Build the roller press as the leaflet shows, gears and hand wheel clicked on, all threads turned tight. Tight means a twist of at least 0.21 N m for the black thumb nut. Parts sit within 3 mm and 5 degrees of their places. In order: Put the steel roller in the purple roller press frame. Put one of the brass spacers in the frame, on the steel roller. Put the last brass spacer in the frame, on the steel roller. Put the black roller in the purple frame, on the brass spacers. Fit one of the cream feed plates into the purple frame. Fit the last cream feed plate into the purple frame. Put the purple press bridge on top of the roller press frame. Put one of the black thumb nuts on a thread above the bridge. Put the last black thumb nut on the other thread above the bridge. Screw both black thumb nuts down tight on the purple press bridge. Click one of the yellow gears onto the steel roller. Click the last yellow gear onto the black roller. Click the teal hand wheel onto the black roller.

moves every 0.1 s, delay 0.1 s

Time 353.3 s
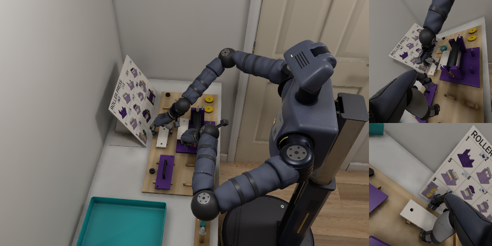C547 R472827529501600500400501509059t515510625i524583626m506583626r490540566l479540559e552743575 L510792481499600501564501423046t515484624i524423625m506423625r490460566l479460559e517742381

R500506500t500504500i500495500m500495500
Rt500504500i500495500m500495500
Rt500504500i500495500m500494500
Rt500501500i500499500m500499500
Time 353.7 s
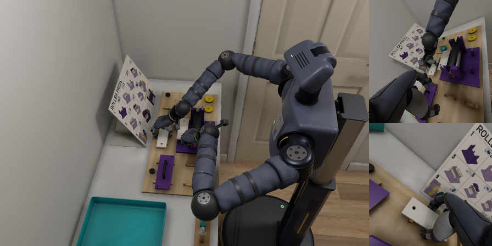C547 R472830529500600500400500509048t515514625i524577626m506577626r490540566l479540559e552745574 L510792481499600501564501423046t515484624i524423625m506423625r490460566l479460559e517741381

R500499500t500506499i500498499m500498499r500500499
R500495500t500511498i499496499m500496498r500500497l500500497
R500490500t500513498i499495499m500495498e499491502
R500487500500499500500i499494499m500494498r500500497
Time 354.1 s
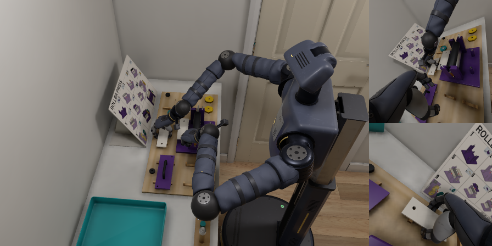C547 R472830529501600500400501509047t515515624i524576625m506576626r490540565l479540559e552745574 L510792481499600501564501423046t515484624i524423625m506423625r490460566l479460559e517742381

R500484500500495500500t501512499r500500497l501500498
R501476500500486500500l501501498
R503468500500478500500m500494499r500500497l500501498
R505466500500473500500e509470513
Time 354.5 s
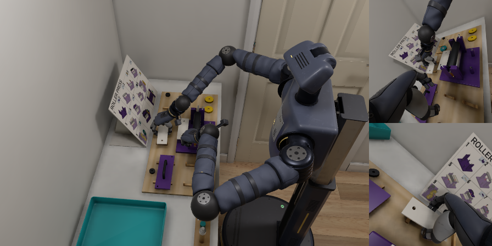C547 R472822529500600500400500498046t515515624i523576625m506576625r490540561l479540555e553739577 L510792481500600501564501423046t515484624i524423625m506423625r490460566l479460559e517742381

R506468500500472500500r500501497l500500498e506467508 Le500501501
R507472500500472500500
R510475500500472500500r500501498l500501498
R513478500500471499500
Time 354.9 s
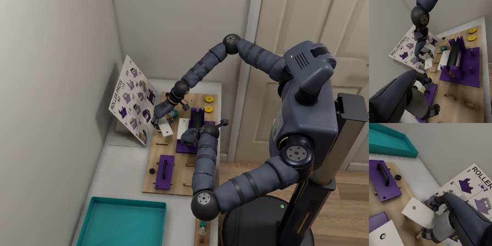C547 R475808529500600501409500458046t515515624i523576625m507576625r490541558l479540553e556727582 L510792481499600501564501423046t515484624i524423625m506423625r490460566l479460559e517742381

R517479500499468499500r499501499l500501499
R521482500499465500500
R524485500500464500500
R526488499500464500500i500494500r500501499
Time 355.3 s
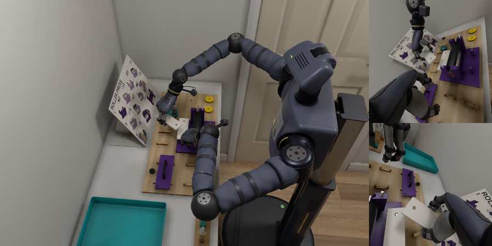C547 R482799530500600500438500421046t515515624i523576625m507576625r490542557l478542551e562730587 L510792481499600501564501423046t515484624i524423625m506423625r490460566l479460559e517742381

R527492499500464499500
R527495499500464499500e497505497
R527496499500464499500e496503496
R527498500500464499500e494500495
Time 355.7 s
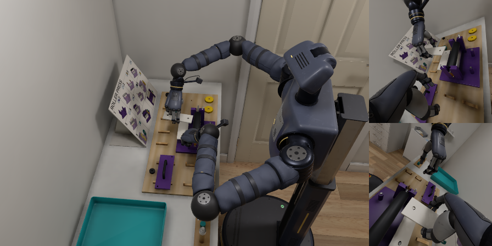C547 R493794529499600500488500401046t515516624i524576626m507576625r490543556l478542551e563734587 L510792481499600501564501423046t515484624i524423625m506423625r490460566l479460559e517742381

R528499500501464499500
R528499499501464500500
R529501499500464500500
R530503500501464499500e495501495
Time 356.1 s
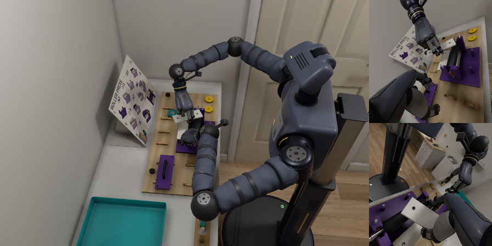C547 R505793529499600500541500409046t515516624i524576626m507576625r490543556l478542551e561734586 L510792481500600501564501423046t515484624i524423625m506423625r490460566l479460559e517742381

R531504500501464499500e493498494
R532507499501464499500e497499497
R533512499501465500500e498502498
R532517500501466500500e497504497
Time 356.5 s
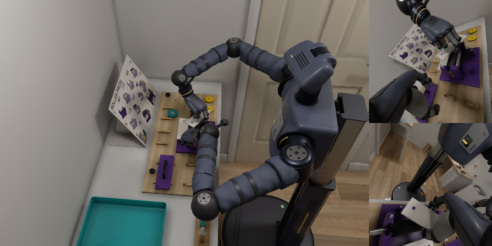C547 R517795529499600499578500438046t515516624i524576626m507576625r490543556l478542551e559734584 L510792481499600501564501423046t515484624i524423625m506423625r490460566l479460559e517742381

R527526500500469499500
R521534500500474499500
R512531500500485500500
R504521499500495500500
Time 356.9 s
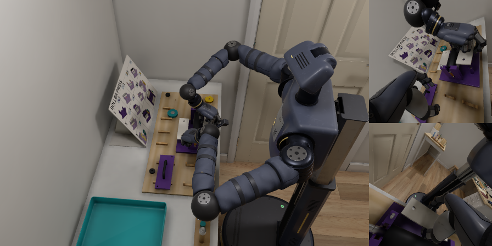C547 R531806529500600500599500487046t515516624i524576626m507576625r490543556l478542551e558739582 L510792481499600501564501423046t515484624i524423625m506423625r490460566l479460559e517742381

R501512500
R500506500
R500502500
hold
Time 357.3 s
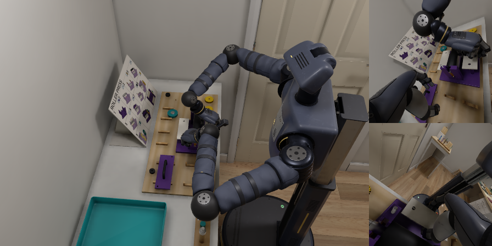C547 R532813529500600500600500492046t515516624i524576626m507576625r490543556l478542551e557742581 L510792481499600501564501423046t515484624i524423625m506423625r490460566l479460559e517742381

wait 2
Lt500503501i500496501m500498501r500500501
Lt500512502i499486502m500491502r500502512l501502506
Lt500521500i498478500m499481501r498492537l501500525
Lt500523498i497479498m498476500r496455553l497477545
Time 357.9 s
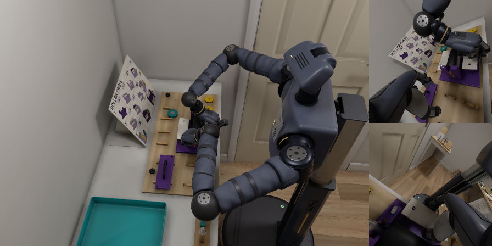C547 R532813529500600500600500492046t515516624i524576626m507576625r490543556l478542551e557742581 L510792481499600501564501423062t515492626i524413627m506416627r491462575l480462564e517742381

Lt500517497i498486497m498481498r496439541l490444538
Lr499450516l492443517
Lt500503499r501473500l496460497
Lm500499500r501487497l500483494
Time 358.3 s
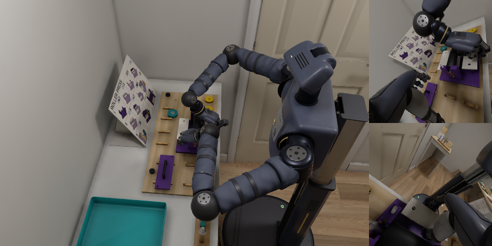C547 R532813529500600500600500492046t515516624i524576626m507576625r490543556l478542551e557742581 L510792481499600501564501423096t515512623i521395624m504394625r487403624l471407607e517742381

L498501500500499500500t500491501i500504501m500505500r501500498l501501501
R501502499502500500500 L490505498500495500500t500490501i500511501m500512500r500509499
R501504498504501500500 L479510497500490500500t500491501i500507501r500505500l501503502
R501506498 L467515495500480500500i500504500m500505500r500505500l500502501
